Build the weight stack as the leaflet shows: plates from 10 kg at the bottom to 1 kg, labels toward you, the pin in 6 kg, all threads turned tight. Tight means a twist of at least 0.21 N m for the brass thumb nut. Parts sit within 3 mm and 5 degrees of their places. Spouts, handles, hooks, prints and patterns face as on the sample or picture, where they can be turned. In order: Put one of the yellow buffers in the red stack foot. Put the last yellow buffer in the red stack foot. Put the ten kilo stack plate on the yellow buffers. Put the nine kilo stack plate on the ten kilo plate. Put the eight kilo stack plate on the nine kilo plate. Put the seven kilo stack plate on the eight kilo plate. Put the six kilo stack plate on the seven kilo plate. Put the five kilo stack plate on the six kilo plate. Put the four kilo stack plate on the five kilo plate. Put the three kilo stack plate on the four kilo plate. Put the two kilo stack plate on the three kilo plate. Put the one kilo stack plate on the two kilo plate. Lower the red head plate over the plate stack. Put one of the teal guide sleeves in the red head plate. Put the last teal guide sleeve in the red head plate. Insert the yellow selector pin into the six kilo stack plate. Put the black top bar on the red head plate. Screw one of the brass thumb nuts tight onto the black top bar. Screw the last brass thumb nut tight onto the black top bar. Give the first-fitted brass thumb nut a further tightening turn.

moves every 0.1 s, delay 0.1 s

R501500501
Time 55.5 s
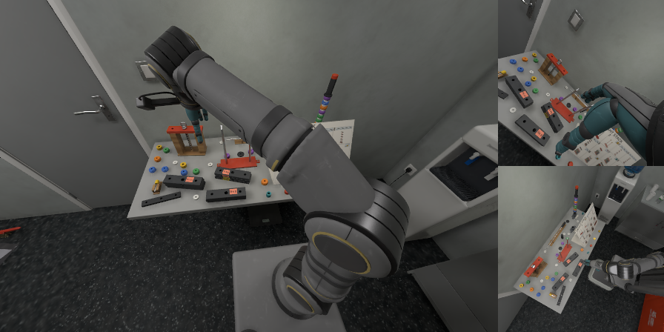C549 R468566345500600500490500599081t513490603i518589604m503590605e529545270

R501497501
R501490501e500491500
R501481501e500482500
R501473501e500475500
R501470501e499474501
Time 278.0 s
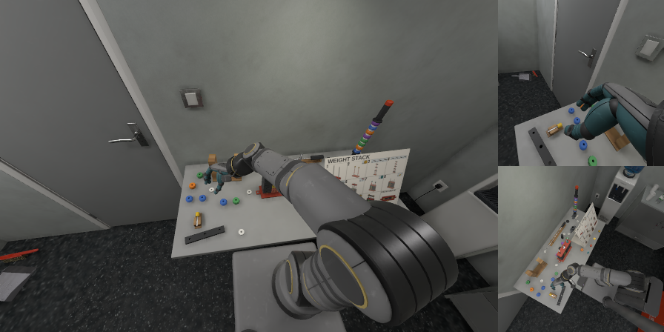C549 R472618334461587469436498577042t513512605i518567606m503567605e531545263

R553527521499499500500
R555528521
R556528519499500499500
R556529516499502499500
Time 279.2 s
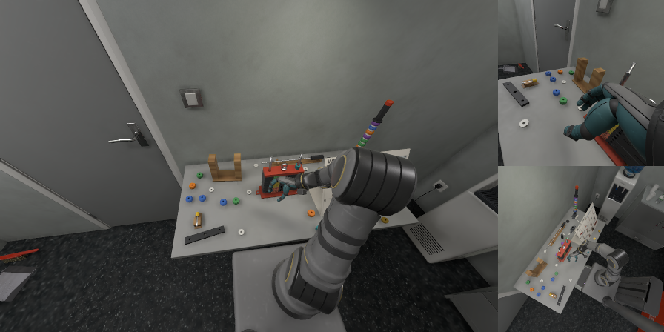C549 R532651342455585473448499585042t513512605i518567606m503567605e547551290

R555532487499511500500
R554532485499512500500
R553532484500513499500
R553532483500513499500
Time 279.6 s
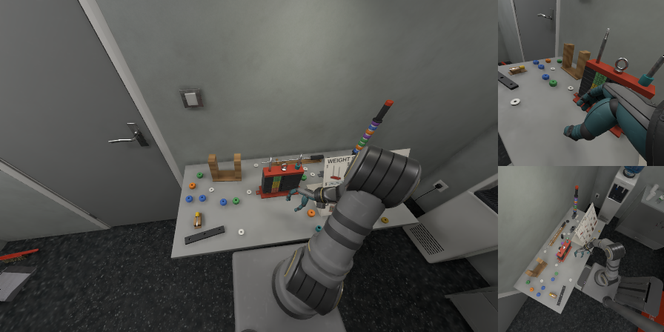C549 R552662336451585480461500592042t513512605i518567606m503567605e558557296

R552532481500513500500
R552533480499514500500
R551533479499514500500
R549533480500513500500
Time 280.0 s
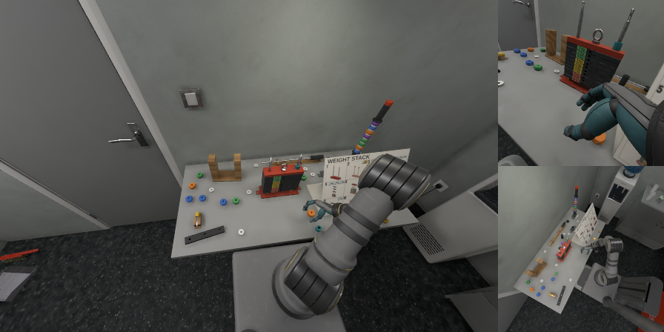C549 R568673330448585487475500597042t513512605i518567606m503567605e568564297

R539534484500511500500
R527534490500508499500
R514524495
hold
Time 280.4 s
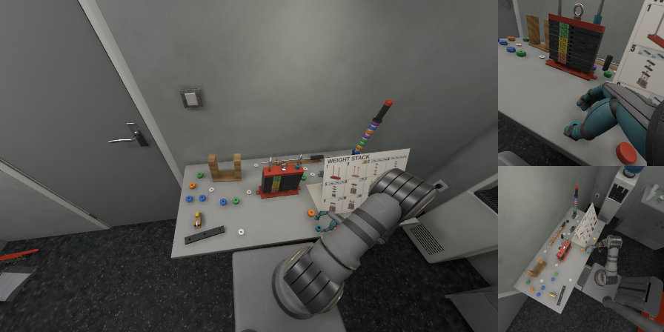C549 R581685325447584493488500599042t513512605i518567606m503567605e579575298

hold
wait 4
R499500500
hold
hold
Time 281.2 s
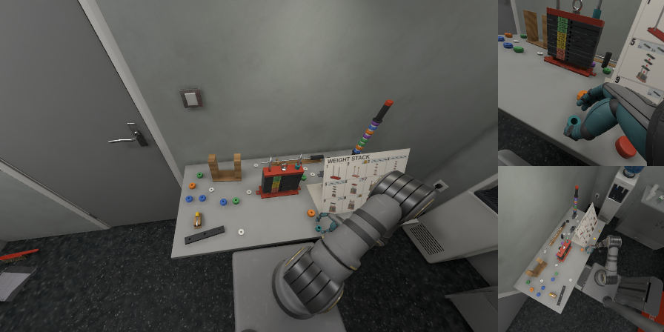C549 R582687324448585494488500599042t513512605i518567606m503567605e581577298

hold
R499506501t500506500i500494500m500495500
R499513501
R500514500t500506500i500494500m500495500
R500511500t500505500i500493500m500495500
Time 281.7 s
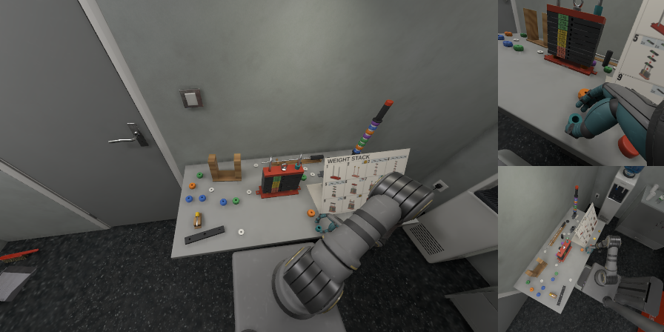C549 R581690324447585494488500599032t513517605i518561606m503562605e582580298

R500506500t500505500i500493500m500495500
Rt500505500i500493500m500495500
Rt500505500i500493500m500495500
Rt500505500i500493500m500495500
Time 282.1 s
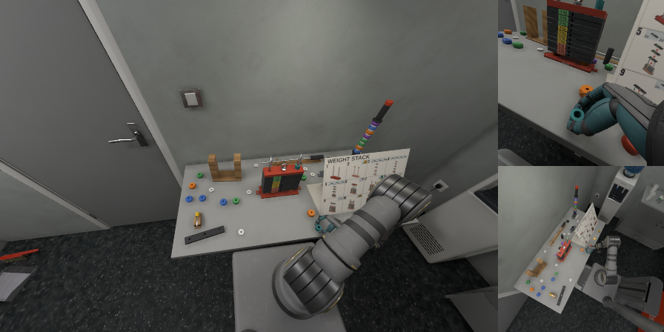C549 R582692324447585494488500599021t513522605i518554606m503557605e583581298

Rt500500499i500497499m500495500
Rm500495500
Rt500507498i500494498m500499499
Rt501513497i500491498
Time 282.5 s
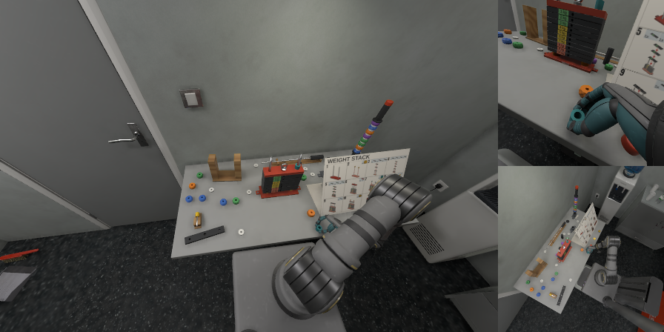C549 R582692324447585494488500599018t513521604i518551606m503552606e583581298

Rt501517496i499489497m500498498
hold
R500496500m500496498
R500490501
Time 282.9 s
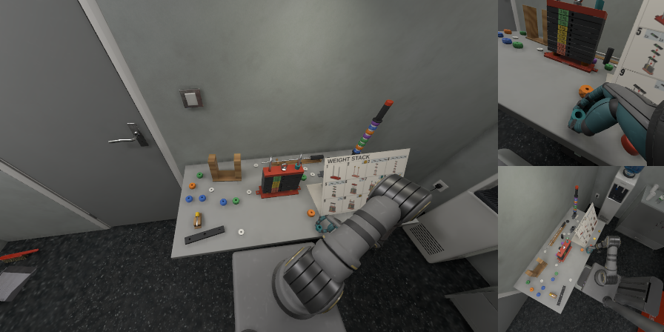C549 R582691324447585494488500599015t512524604i517550606m503553605e583581298

R499479502
R496469505500500501500
R487459514
R478453524
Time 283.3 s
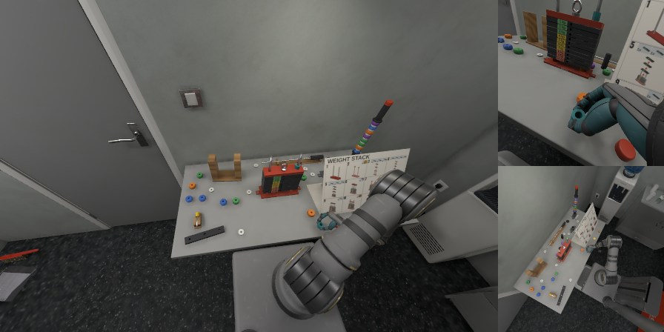C549 R580682326447585494488500599015t512524604i517550606m503553605e578573297

R472449531
R470449533
R470449533
R470449532
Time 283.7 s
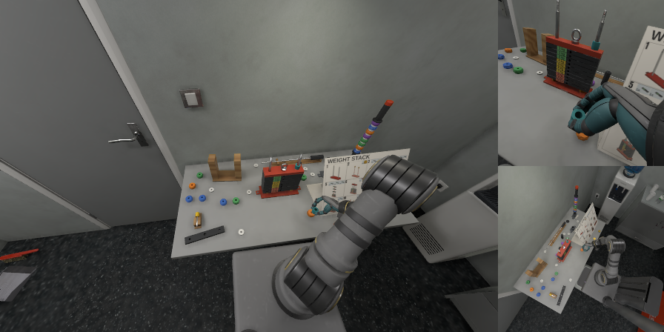C549 R570663338447585494488500599015t512524604i517550606m503553605e564559294

R470448531
R470448530
R470447530
R470447529
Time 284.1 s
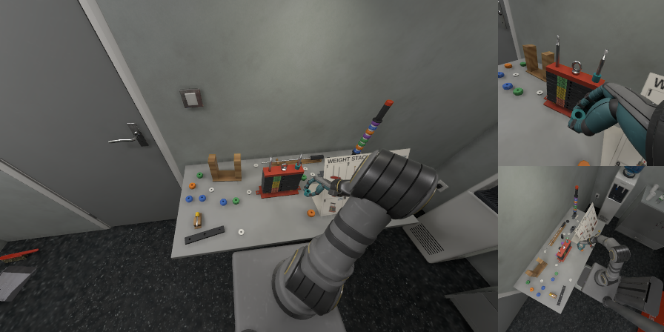C549 R559644349447585494488500599015t512524604i517550606m503553605e551551287

R469448529
R467450530
R463455532
R459460535
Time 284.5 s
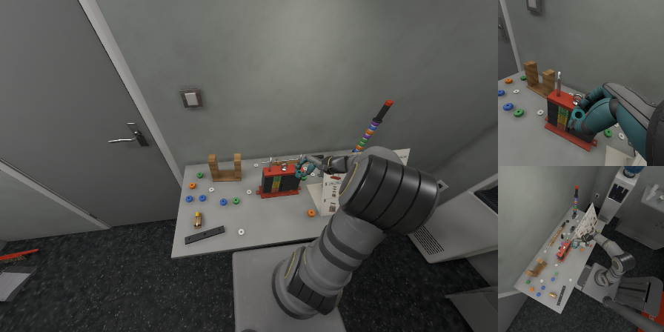C549 R549628358447585494488500599015t512524604i517550606m503553605e545548281

R454469537
R452478537
R457490533
R466499526
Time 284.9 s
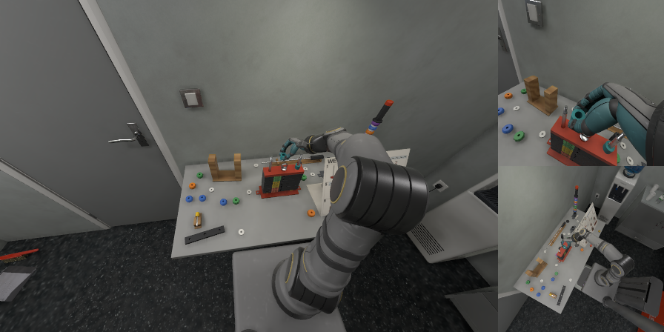C549 R533617371447585493488500599015t512524604i517550606m503553605e541547281

R479505517
R489506509
R496505503500500500500
hold
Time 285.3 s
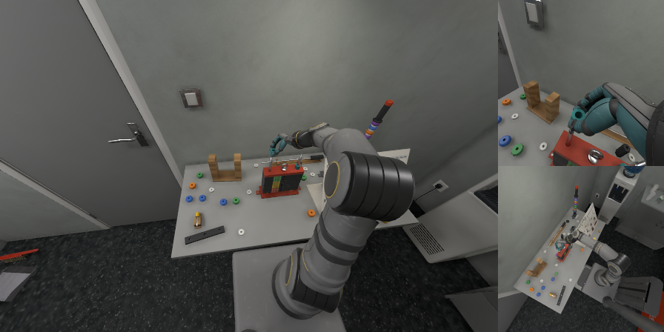C549 R525619377447585494488500599015t512524604i517550606m503553605e540548285

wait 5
R501500500
hold
hold
R499507500501500499500
R498514499
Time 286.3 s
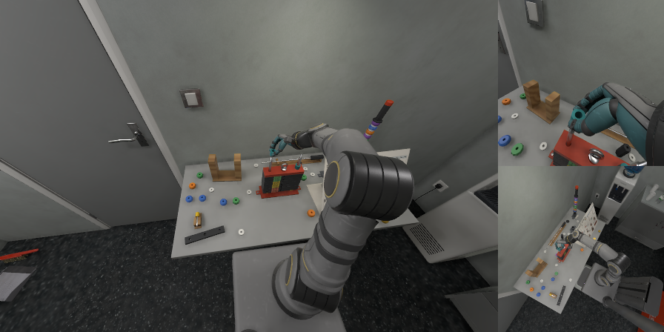C549 R525619377447585494488500599015t512524604i517550606m503553605e540548285

R498520499501500499500
R499523499
R500526500
R500529500
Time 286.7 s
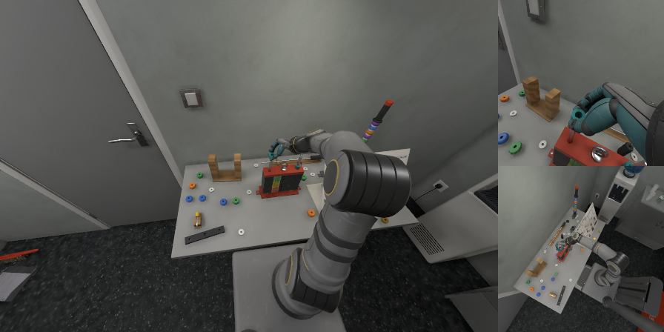C549 R525627377448585494488499599015t512524604i517550606m503553605e541549288

R500538500
R500545500
R501541501
R501529501
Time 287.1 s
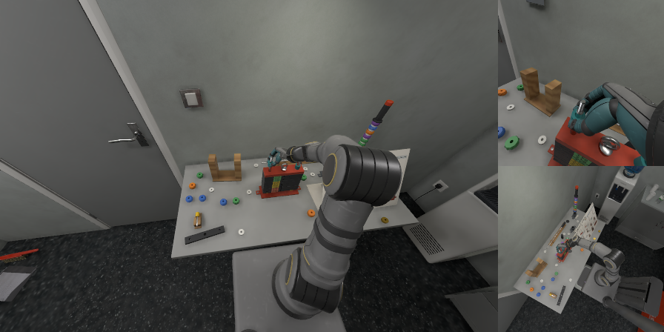C549 R525638377448585494488499599015t512524604i517550606m503553605e543552293

R501515500
R500506500t503514496i500489496m501497499
hold
hold
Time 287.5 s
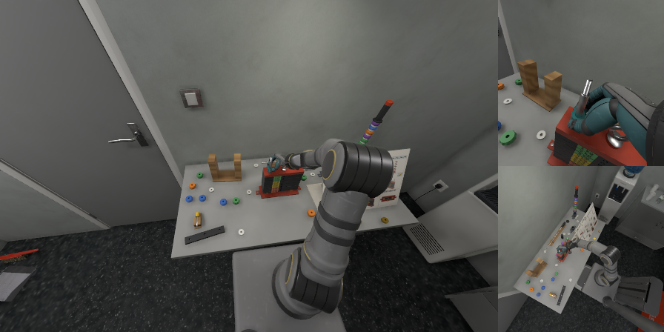C549 R525646377448585495488499599015t513524604i518550606m503553605e545554298

R500499500t501510497i499492497
Rt500504499i499497499m500499500
R501498500t499500500i500501500m500501500
R501496501t500499500i500501500m500502500
R503487501t500498500i500502500m500502500
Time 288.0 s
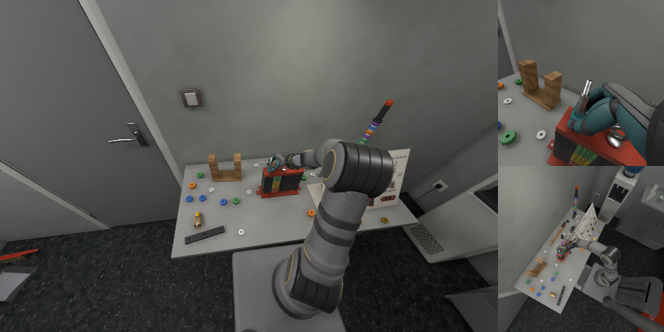C549 R525646377448585494488499599018t513522605i518552606m504554605e545554297

R503477501500499500500t500498500i500502500m500503500
R495463499500498499500t500495500i500507500m500506500
R483453497500495497500t500492500i500513499m500509500
R470449493500493496500t500494500i500510499m500506500
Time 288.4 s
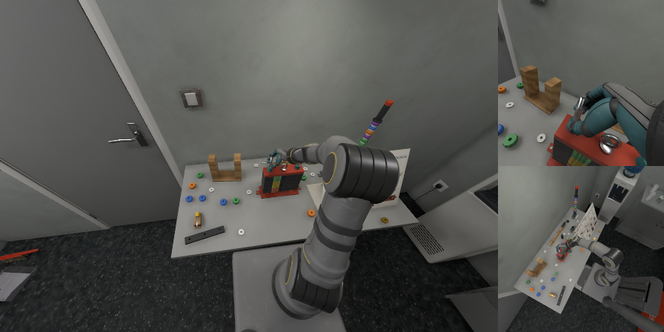C549 R524636377449586494486499599027t513519605i518556606m504559605e543552294

R462453489500490496500t500497500
R454467484500487497500
R450485478500484497500
R450507474500482498500
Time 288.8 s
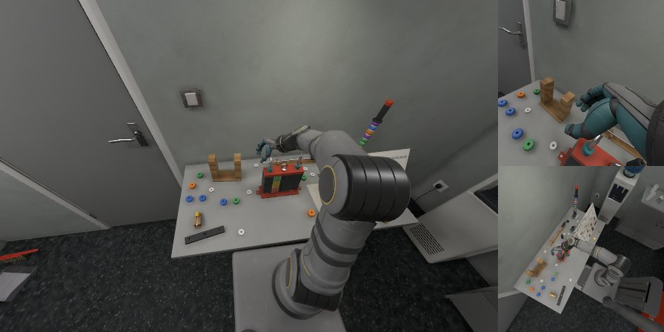C549 R508621371455588486471500596037t513514605i518565605m504564605e537547283

R454524472500481499500
R458536472500482500500
R461542472500483500500
R463544472500483500500
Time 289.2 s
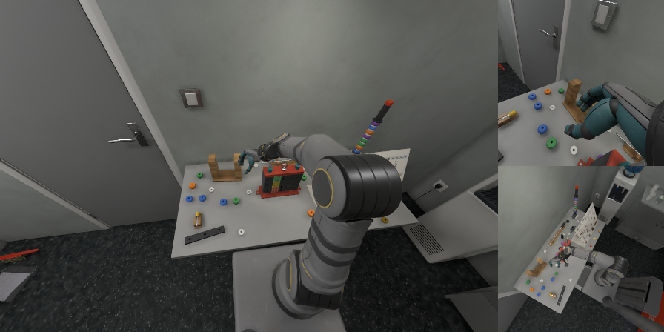C549 R493630362460589478452500588037t513514605i518565605m504564605e535548284

R463544473500483500500
R462543474500482500500
R460543475500480500500
R458542477500477500500
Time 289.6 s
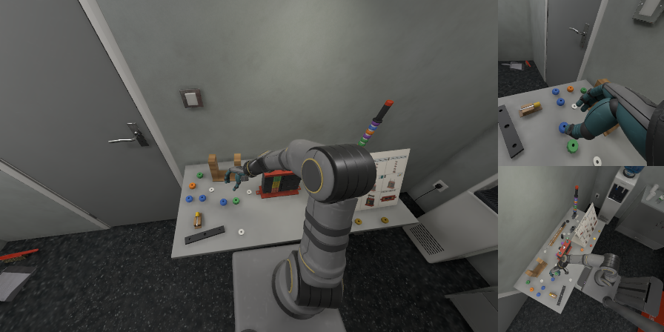C549 R477648351467589468431501573037t513514605i518565605m504564605e534553297

R456542480500474500500
R453540484501471500500
R451539488501469500500
R450536491501466501500
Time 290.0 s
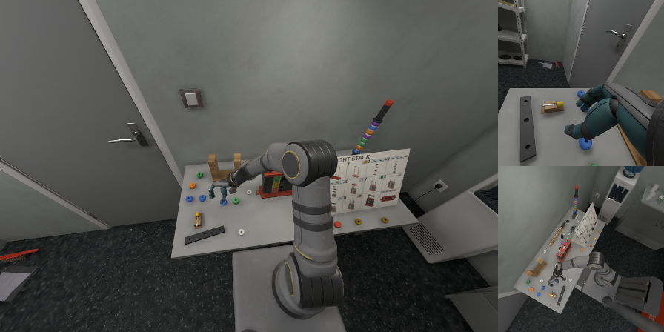C549 R461663344480589459410500544037t513514605i518565605m504564605e527565312

R451534494501465500500
R452532495501465500500
R455531496502466500500
R464533497501473500500
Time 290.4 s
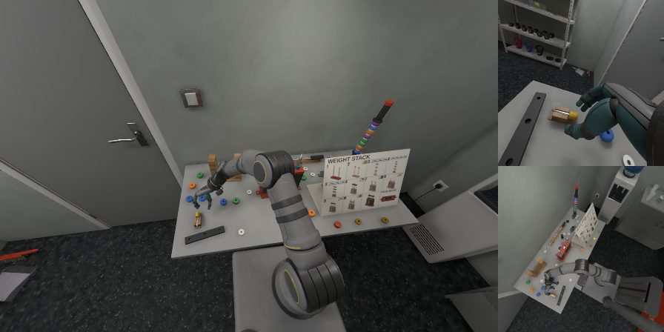C549 R443676342500590455400500501037t513514605i518565605m504564605e511585321

R475533499501481501500
R487523500501490501500
R495511500
hold
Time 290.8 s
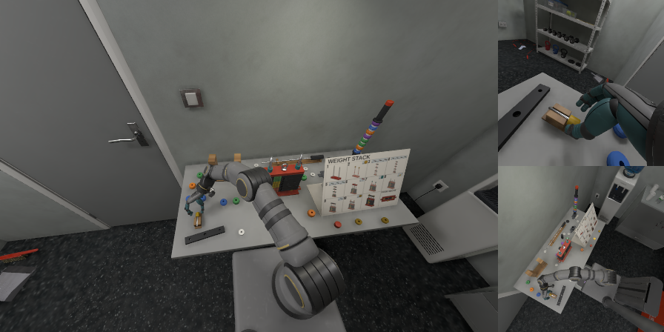C549 R437685342507590457401500483037t513514605i518565605m504564605e504599322

R500499500
hold
hold
hold
hold
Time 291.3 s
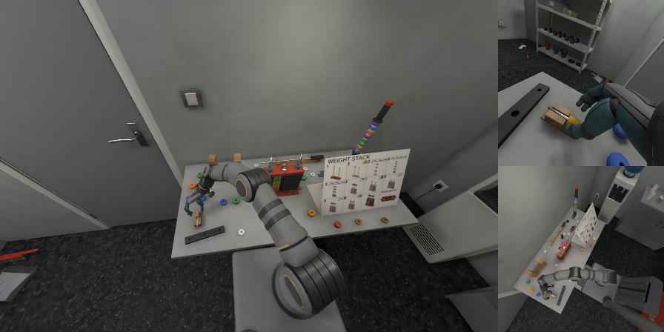C549 R437685342507590457401500483037t513514605i518565605m504564605e503600322

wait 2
R501505501t500507500i499495500m500496500
R502511501500501500500
R502513501t500506500i500495500m500496500
R501510500t500505500i500495500m500496500
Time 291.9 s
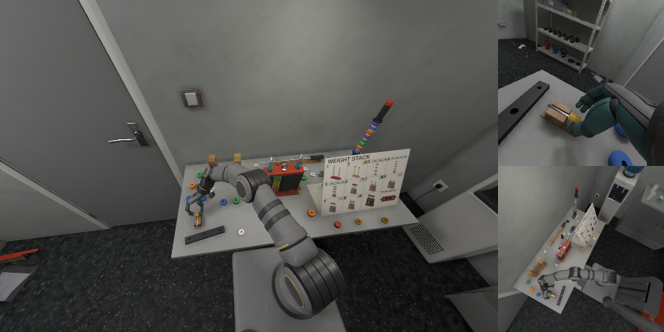C549 R437687342507590457401500484028t513520605i517560605m504560605e503601322

R500506500t500505500i500495500m500496500
Ri500495500m500496500
Rt500504500i500495500m500496500
Rt500505500i500495500m500496500
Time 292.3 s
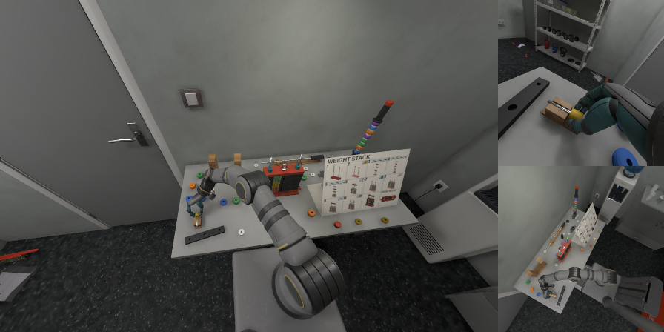C549 R437690342507590457401500484017t513525605i518554605m504555605e503604322

Rt499500500i500499500m500496501
Rt500502499i500498499m499500500
Rt500507498i500496499m500500499
Rt501512496i500494498m500499498
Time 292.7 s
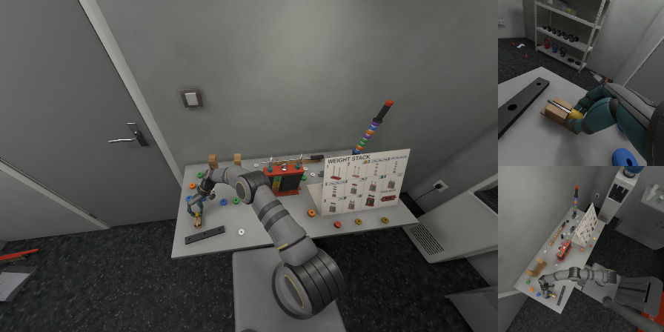C549 R437690342507590457401500484016t513525605i518553605m503554606e503604322

Rt501513497i500493498m500497499
Rt501511497i499492498
Rm500496499
R501499500
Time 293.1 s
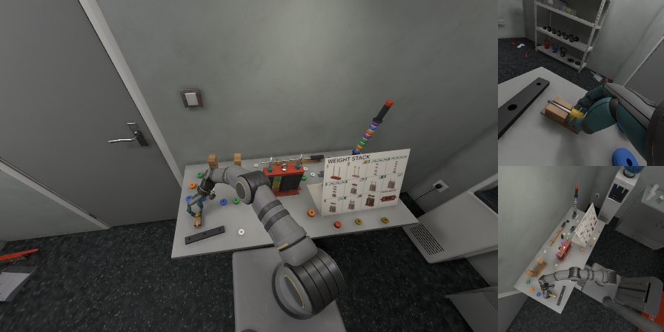C549 R437690342507590457401500484014t513527605i518553606m503554605e503604322

R501496500
R501490500
R501479502500502500500
R500469505500505500500
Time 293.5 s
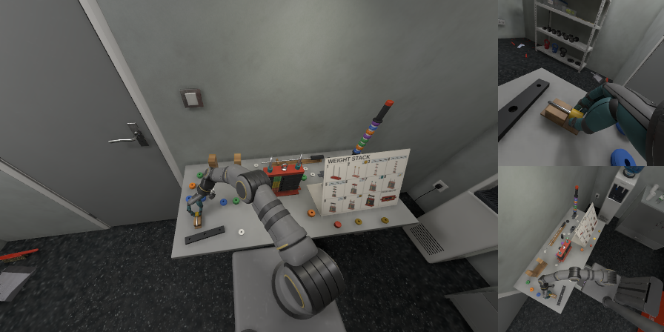C549 R437686342507590457401500485014t513527605i517553606m503554605e504601322

R496462516500515500500
R492459527499525500500
R490458536499533500500
R489459538499535500500
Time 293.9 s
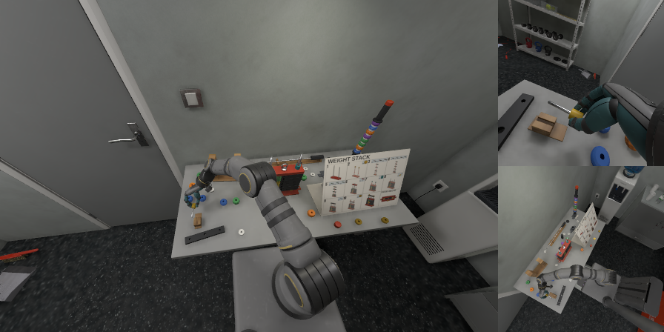C549 R435674348498590456400500506014t513527605i517553606m503554605e506593321

R491462536500536500500e504469488
R494465532500536500500
R499470525501536500500
R503475519501536500500
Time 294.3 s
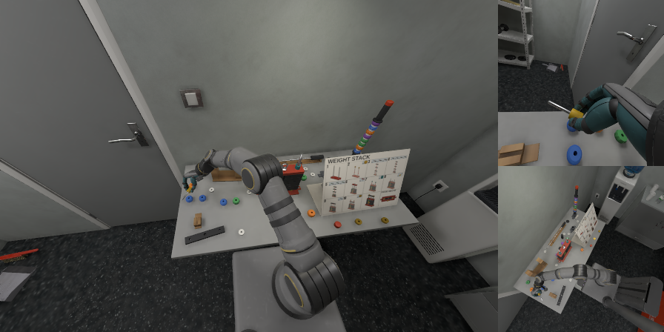C549 R431660362477590463416501554014t513527605i517553606m503554605e508579316

R509482511501536500500
R513487505501537500500
R518492499501536500500
R521495494500536499500
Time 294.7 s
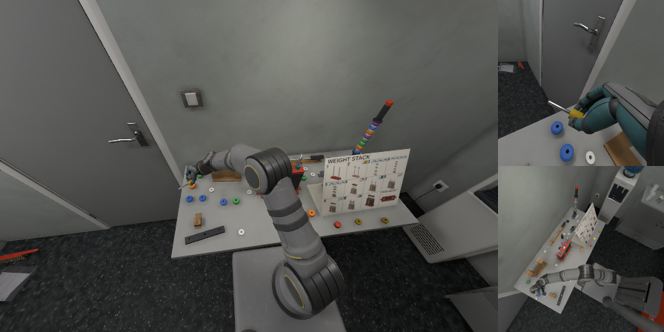C549 R434654366462590478449500586014t513527605i517553606m503554605e511567309

R525499490500536499500
R528502486500536499500
R531506482501536498500
R533509479500536498500
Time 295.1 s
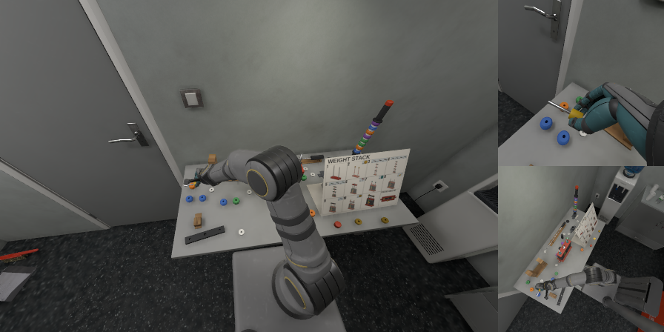C549 R443655361457590496492500600014t513527605i517553606m503554605e511560300

R533510478500536498500
R534511478500536498500
R536511478500536498500
R538511479499536498500
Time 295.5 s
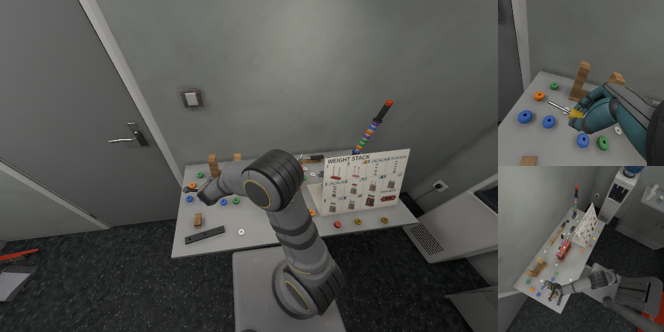C549 R456659354461591515536500593014t513527605i517553606m503554605e509557294

R543511481499536499500
R548511483499536499500t500510497i500492497
R554511486499534499500
R559511490500531499500
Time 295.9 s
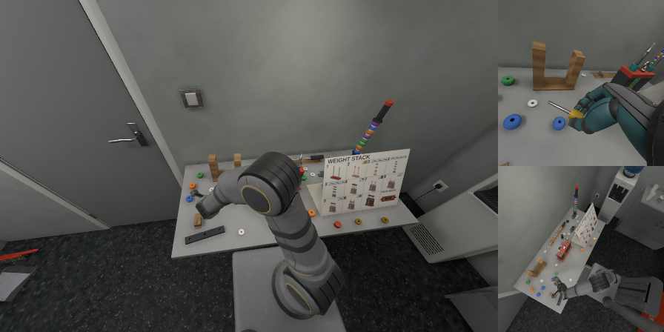C549 R470662348471591528570500572014t513527605i517553605m503554605e508557293

R562510496500525500500
R563509501500520500500
R564508504500516500500
R564507505501514500500
